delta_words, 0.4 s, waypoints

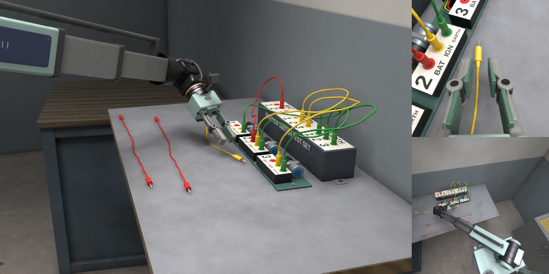R 50 426 1131, 50 58 -65, -79 0 -61, 19. Base. Camera 478, 0 35 94, 100 0 0

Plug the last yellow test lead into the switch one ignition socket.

R right 23 down 35 near 24 cw 2
